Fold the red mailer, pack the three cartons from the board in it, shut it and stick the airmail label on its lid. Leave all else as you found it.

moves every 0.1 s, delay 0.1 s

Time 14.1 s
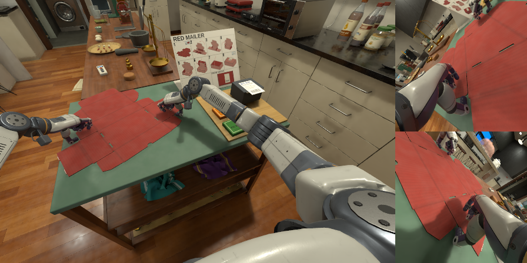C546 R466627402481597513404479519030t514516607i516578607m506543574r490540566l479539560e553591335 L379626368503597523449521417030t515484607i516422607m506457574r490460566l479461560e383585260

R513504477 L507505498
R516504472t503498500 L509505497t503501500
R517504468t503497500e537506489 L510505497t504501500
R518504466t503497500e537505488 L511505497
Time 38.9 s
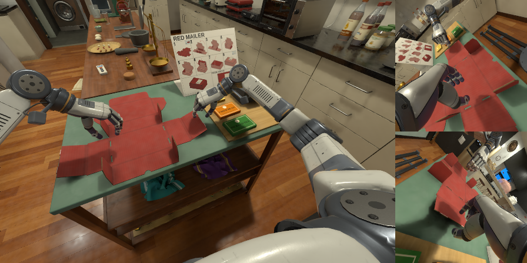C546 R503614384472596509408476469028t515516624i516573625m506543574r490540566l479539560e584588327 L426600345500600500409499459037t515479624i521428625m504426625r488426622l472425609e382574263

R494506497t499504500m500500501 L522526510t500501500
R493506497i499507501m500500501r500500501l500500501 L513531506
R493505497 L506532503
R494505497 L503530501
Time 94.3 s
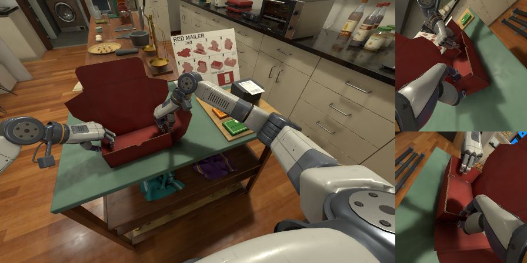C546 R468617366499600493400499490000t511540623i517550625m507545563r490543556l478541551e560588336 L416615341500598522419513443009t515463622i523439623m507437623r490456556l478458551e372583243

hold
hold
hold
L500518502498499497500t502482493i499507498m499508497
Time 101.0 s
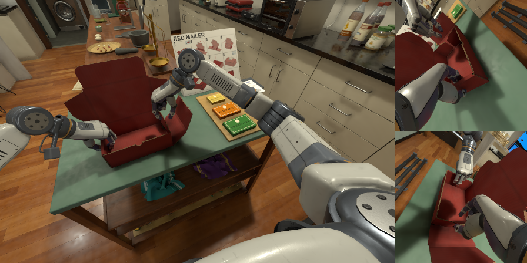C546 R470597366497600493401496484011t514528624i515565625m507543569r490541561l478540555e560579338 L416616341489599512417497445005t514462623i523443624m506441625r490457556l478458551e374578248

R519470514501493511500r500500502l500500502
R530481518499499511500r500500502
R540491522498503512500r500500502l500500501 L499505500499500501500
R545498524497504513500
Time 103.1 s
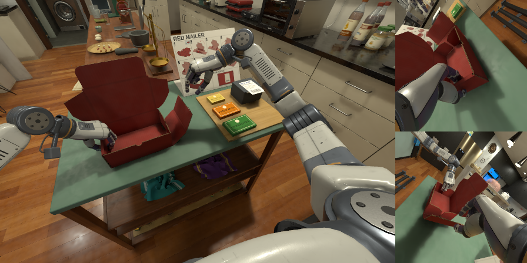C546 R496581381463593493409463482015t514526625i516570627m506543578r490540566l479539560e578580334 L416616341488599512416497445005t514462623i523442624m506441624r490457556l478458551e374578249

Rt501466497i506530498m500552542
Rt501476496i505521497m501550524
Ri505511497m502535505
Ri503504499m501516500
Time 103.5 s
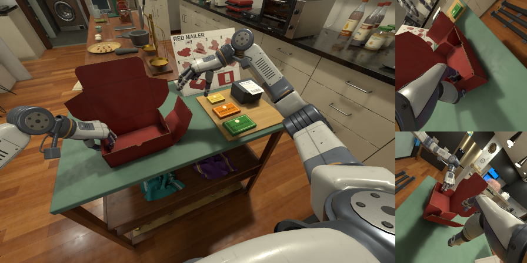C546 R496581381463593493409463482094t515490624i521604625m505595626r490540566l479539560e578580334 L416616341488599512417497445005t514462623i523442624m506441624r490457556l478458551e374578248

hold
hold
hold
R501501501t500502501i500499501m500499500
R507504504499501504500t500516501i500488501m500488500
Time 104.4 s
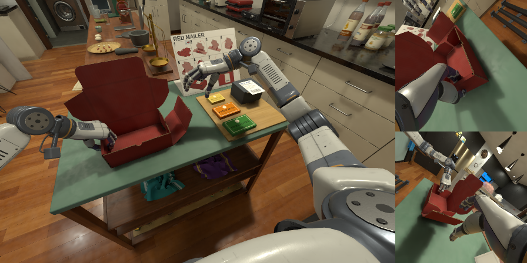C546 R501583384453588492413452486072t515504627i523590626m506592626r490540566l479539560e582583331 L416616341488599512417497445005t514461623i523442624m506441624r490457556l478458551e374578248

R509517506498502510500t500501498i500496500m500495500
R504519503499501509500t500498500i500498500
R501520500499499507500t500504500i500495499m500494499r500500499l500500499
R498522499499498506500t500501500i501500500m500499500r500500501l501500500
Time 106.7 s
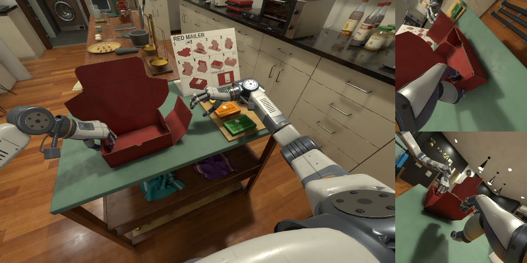C546 R502606384429570488431428488060t515509624i524584625m506584625r490540566l478539559e580601322 L416616341488599512417497445005t514461623i523442625m506440625r490457556l478458551e374578248

R490500488500495500500
R489499488499495500500
R482493489500495500500
R475487489501494500500
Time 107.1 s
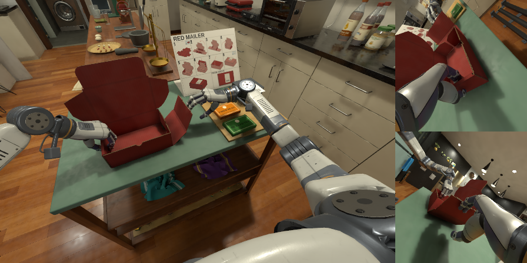C546 R498605379430570483432428484060t515509624i524584625m506584625r490540566l478539559e579601322 L416616341488599512417497445005t514461623i523442625m506440625r490457556l478458551e374578248

R470486489501494500500
R468488488500494500500
R468493487500494501500
R468497487501494501500e481500506
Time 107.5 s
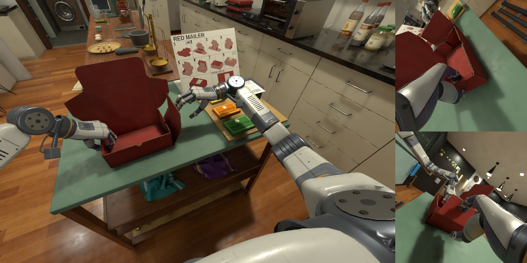C546 R486600373432570478434428477060t515509624i524584625m506584625r490540566l478539559e572601325 L416616341488599512417497445005t514461623i523442625m506440625r490457556l478458551e374578249

R468501487501496500500e483501504
R470504487501498500500e486504501
R477508490
R485511493i500501500
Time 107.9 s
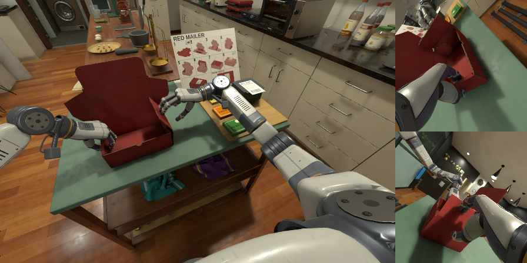C546 R473600368433570474436428472060t515509624i524584625m506584625r490540566l478539559e565602326 L416616341488599512417497445005t514461623i523442625m506440625r490457556l478458551e374578249

R489513496500501501500
R491513496501501501500
R493511498501501499500
R495509499501500497500
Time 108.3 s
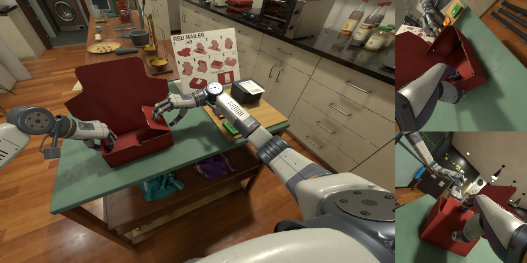C546 R468604365432569475437428472061t515509624i524585625m506584625r490540566l478539559e562604325 L416616341488599512417496445005t514461623i523442625m506440625r490457556l478458551e374578249

R496508500502500496500
R496507501502500496500
R498505501
Ri500499500
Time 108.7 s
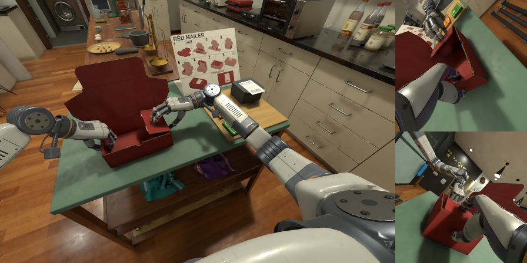C546 R466607365435573477434431470061t515509624i524585625m506585625r490540566l478539559e562604325 L416616341488599512417497445005t514461623i523442625m506440625r490457556l478458551e374578249

hold
hold
R498502500500500499500t500512500m501500500
R496503499501501498500
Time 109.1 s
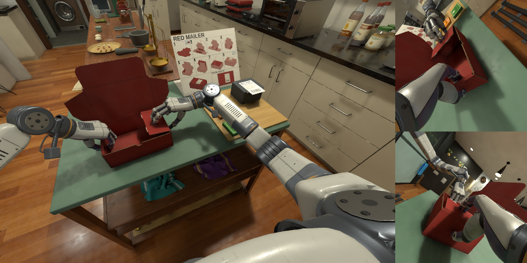C546 R466608365435573477433432470061t515509624i524585625m506585625r490540566l478539559e562604325 L416616341488599512417497445005t514461623i523442625m506440625r490457556l478458551e374578249

R496503498503502495500t500511500
R496503498505503493500t500505499i500495500m499495500r500500499
R496504499506503491500r500500498l501500499 Lt503487496
R496505499506504490500t501504499r500500498l501500498
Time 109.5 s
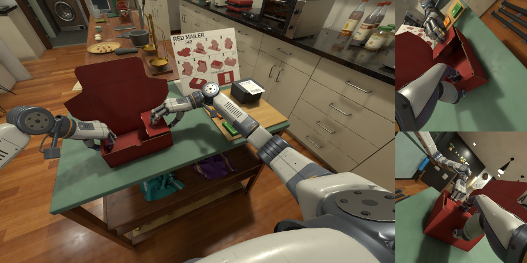C546 R466609364440578482428437469053t515516625i524584625m507584625r490540566l478539559e563603325 L416616341488599511417496445005t514461623i523442625m506440625r490457556l478458551e373578248

R497505499506504490500t501506499i499496500m500496499r500500498
R497505499506504490500
R497505500506504489500t501506500i500496500m500497500
R497505500506504489500e505488506
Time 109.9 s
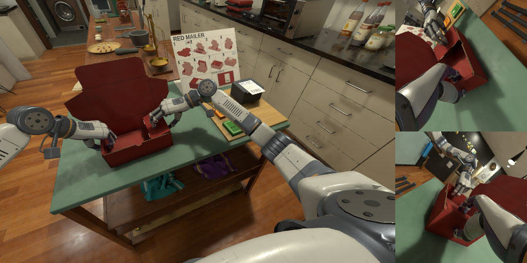C546 R465610365451587492419451469046t515519624i523580625m506579624r490540564l479539557e566600327 L416616341488599512417496445005t515461623i523442625m506440625r490457556l478458551e373578249

R498505500506504489500t501505500i500496500m500498500
R498506500505503490500t501505500m500498500
R498505500504503490500t501505500i499497500m500497500
R498505500504502491500i500497500m500497500
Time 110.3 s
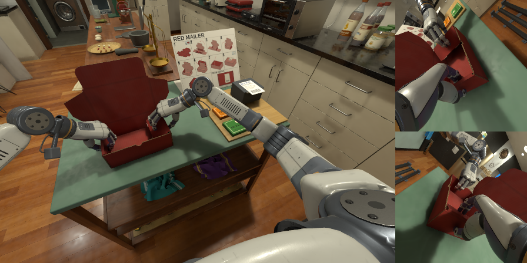C546 R465612365465594502411467470040t515522624i524576625m506577625r490540564l479539557e567596330 L416616341488599512417496445005t515461623i523442625m506440625r490457556l478458551e374578249

R498504500504502493500t501505500i500497500m500497500
R498503500503502495500t501505499i500497500m500497500
R499503500502501496500t501507499i500496500m500497500r500500499
Rt501508499m500497500l500501499
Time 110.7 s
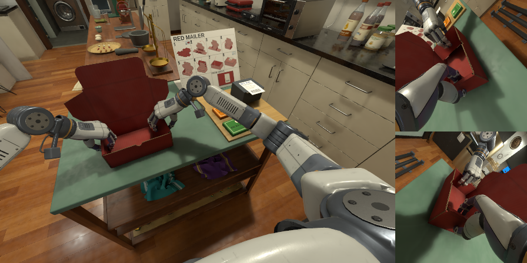C546 R465613365475596509407478471035t515524624i523573625m506574625r490540564l479539557e566593331 L416616341488599512417496445005t515461623i523442625m506440625r490457556l478458551e374578249

R499502500500500499500t501509498i500496499m500496499
R499502500t501511498i499495499m500496499r500501499
Rt502512497i499495499m500495499l500500499
Rt502512497r500501499
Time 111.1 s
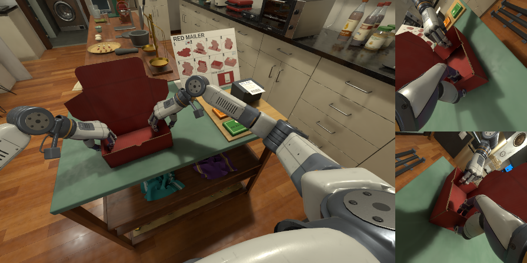C546 R466614365477597510406481471030t515526624i523570625m506571624r490541563l479540556e566593331 L416616341488599512417496445005t515461623i523442625m506440625r490457556l478458551e374578248

Rt502514497i500496499m500496499
Rt502515497i500496499m500496499r499500499
Rt502516496i500495499m500495499l500500499
Rt502516495i500495499m500494498r500500499
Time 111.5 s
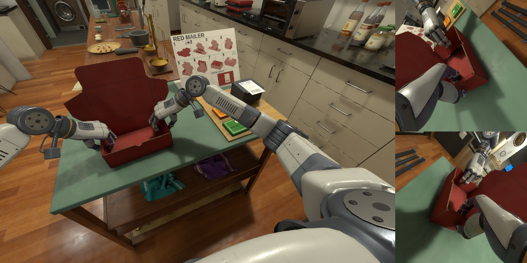C546 R466614365478597510406481471025t515528624i523567624m506569624r490541562l479540556e566593331 L416616341488599511417496445005t515462624i523442625m506440625r490457556l478458551e373578248

R498501499t502518495i500494499m500494499r500500499
Rt503519494
R499501499t503520494i499495499m500494498r500500499
R499501500499500501500i499494499m500493498l500500499
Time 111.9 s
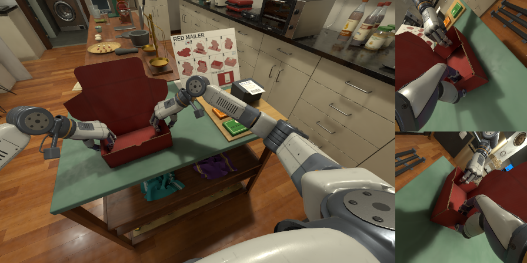C546 R466614365478597510406481471020t515531623i524564624m506566624r490541561l478540555e566593331 L416616341488599511417496445005t515462624i523443625m506441625r490457556l478458551e373578248

Rt503521493r500501499
R499501500500500501500i499493498m499492497
Rt504522492i499492498m499491497r500501499l501501499
R499501500499500501500t504524491i499490497m499489496
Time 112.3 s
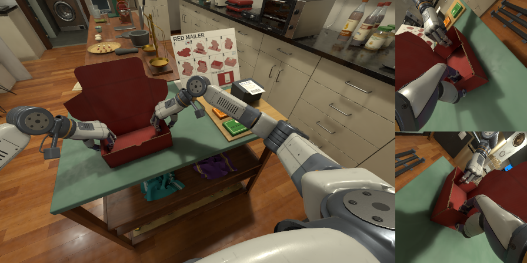C546 R467614365477597509406480472018t515532623i523564624m506566624r490542559l478540554e567593331 L416616341488599511417496445005t515462624i523443625m506441625r490457556l478458551e373578248

R500501500499500502500t504525491i499489497m500488496r500500499
R500501500499500503500t504526490m500488495
R500501500499500504500t505526489i498489496
R500501500499500504500t505527489i498488496m499486494r500500499
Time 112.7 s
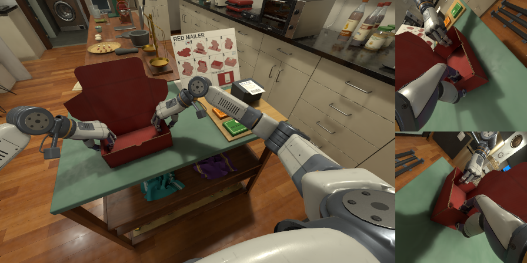C546 R467614365475596509407478472016t515534623i524563625m507566625r490542559l479541553e568594331 L416616341488599511417496445005t515462624i523443625m506441625r490457556l478458551e374578248

R501501500499500504500
R501501500498500504500t505528488i498486495m499485493l500500499
R500501500498500504500
R500501501499500503500t506528487i498485494m499483492r500501499
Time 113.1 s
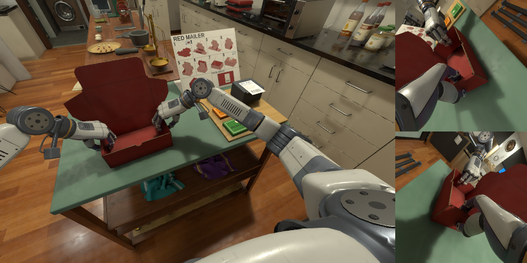C546 R468614365470595507408473472015t514535623i523564625m507566625r490542558l479541553e569595329 L416616341488599511417496445005t515462624i523443625m506441625r490457556l478458551e374578248

R501501501499500503500t506529486i498484494
R501501501499500504500
Rt506530486i498483493m498481491r499500499l500501499
hold
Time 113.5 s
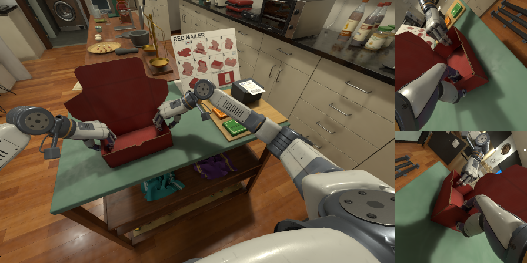C546 R468614366466594506409468472014t514536622i523564625m507566625r490543557l479541552e570597328 L416616341488599511417496445005t515462624i523443625m506441625r490457556l478458551e374578248

hold
R499501500501500495500 Lt502486495
R498501500503500490500
R497501500503500488500
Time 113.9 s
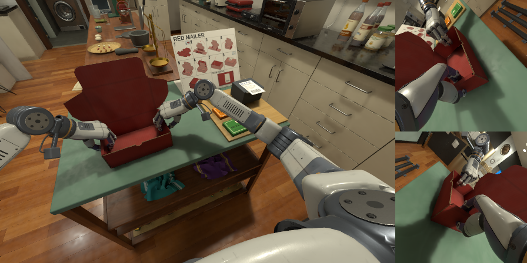C546 R468614366468594507409471472013t514537622i523564625m506566625r490543556l478542551e570596329 L416616341488599511417496445005t514462624i523443625m506441625r490457556l478458551e374578248

R497502500503500489500
R498504500502500493500
R499506500
R499508500
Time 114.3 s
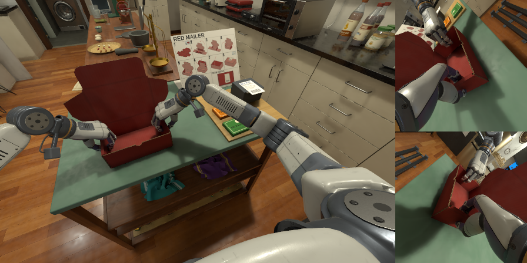C546 R468615366482598511405486471011t515537622i522562624m506564624r490543556l478542551e566592332 L416616341488599511417496445005t514462624i523442625m506441625r490457556l478458551e374578249

R499509501
R499510501
R499511500
R499512500
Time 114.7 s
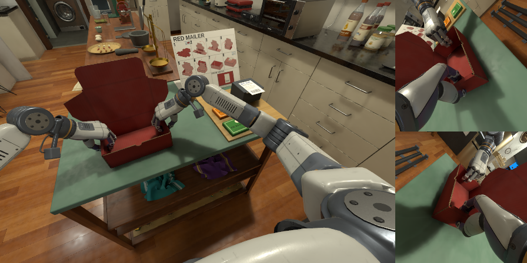C546 R467615366482598512406486470010t514537622i522561624m506563624r489543556l478542551e566592332 L416616341488599512417496445005t514462624i523442625m506441625r490457556l478458551e373578249

R499513501
R499514501t505531484i499486495m500486493
R499515501
R499516500
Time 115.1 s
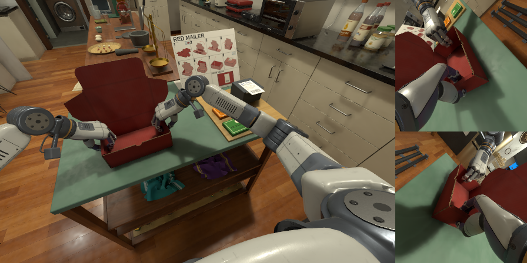C546 R467615366482598512406486470010t514537622i522561624m506563624r489543556l478542551e566592332 L416616341488599512417496445005t514462624i523442625m506441625r490457556l478458551e373578249

R499517500
hold
R499518500
R499519500
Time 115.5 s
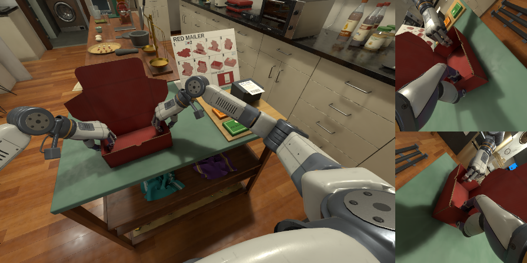C546 R467615366481597513406486470009t515537622i523561624m507563623r489543556l478542551e566592332 L416616341488599512417496445005t514462623i523442625m506441625r490457556l478458551e373579249

Lt504486494
hold
hold
R499516500497501500500t502516494i499493498m499493498
R498513500496501501500t500499500i500500501m500499500
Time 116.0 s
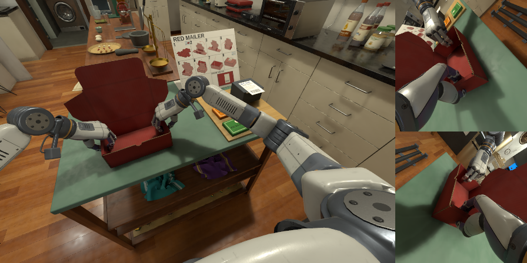C546 R467615366481597513406486470009t515537622i523560624m507563623r489543556l478542551e566592332 L416616341488599512417496445005t514462623i523442625m506440625r490457556l478458551e373579249

R498510499496500502500t500501500i500500499m500499500
R498507499497500502500t500502500i500500499m500500499
R498503499497500503500t501504499r500500501
R498500499t502499501i501505502m499502501r501497510l501497509
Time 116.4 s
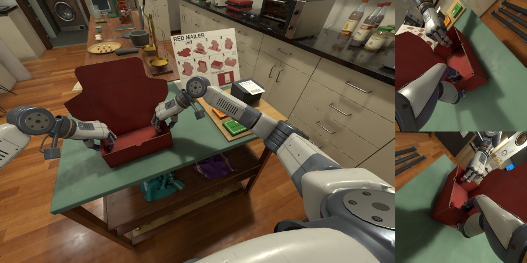C546 R467615366478597511406482471015t514533623i523561623m507563624r489543556l478542551e567593331 L416616341488599512417496445005t514462623i523442625m506441625r490457556l478458551e374578249

R498500500499500502500t503506499i500501501m499498501r501498509l501497508
Rt503515496i499495499m499494499r500499503l501499503
Rt504523492i499491497m500490496r500500497l501500497
R499502500499500500500t503520493i499495498m500493497r500500497l501500497
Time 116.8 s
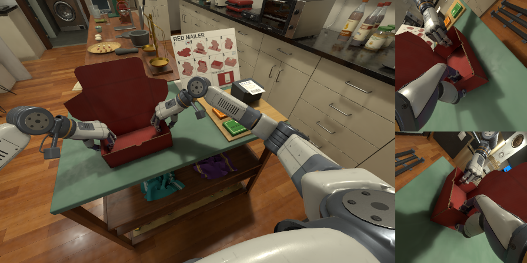C546 R467614365476597510406479471017t514531624i523562624m506564625r490541563l479539558e567594331 L416616341488599511417496445005t515462623i523443625m506441625r490457556l478458551e374578248

Rt503516496i500498500m500495499r500500497l500500498
Rt502512496i500500501m500497499r500501497l500500498
R499501500499500502500t503519493i500496499m500493497l500501498
R500502500498500504500t505531486i499489496m499487494
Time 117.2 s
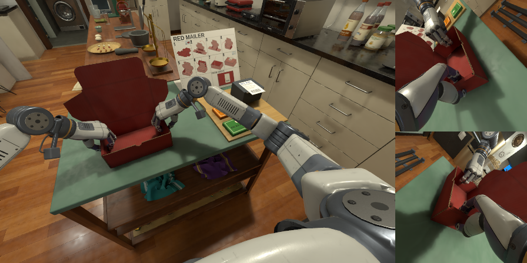C546 R467614365476597509406480472014t514533624i523561624m506563625r490541559l479539554e567594331 L416616341488599511417496445005t515462623i523443625m506441625r490457556l478458551e374578248

R500502500498500507500t506537482i498486494m499484492r499501499l500501499
R501502500497500508500m499484492r499501498l500501499
R501502501497500508500t506536482i498487495m499484492l500501498
R501502501497500508500r500501498
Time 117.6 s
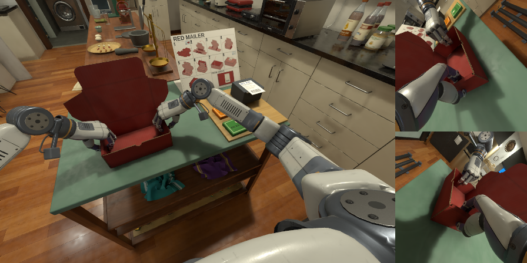C546 R467615365469595507408472472010t513535623i523559624m507562624r490542558l479541553e569596329 L416616341488599511417496445005t515462623i523443625m506441625r490457556l478458551e374578248

R501502501497500507500m498483492l500501499
R500502501498500505500i497486494m498482491
hold
hold
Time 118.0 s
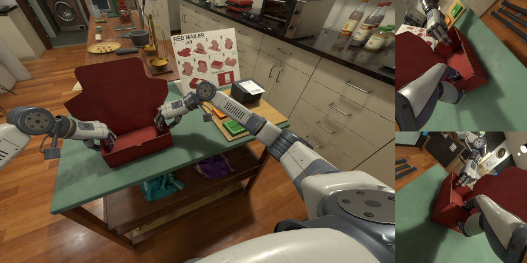C546 R468615366461592505411464472010t513536623i523559624m507562625r490544557l478542551e570599327 L416616341488599511417496445005t515462623i523443625m506441625r490457556l478458551e374578248

R498501500501500494500
R497501500503500488500e495484512
R496501499504500485500
R496502499503501486500
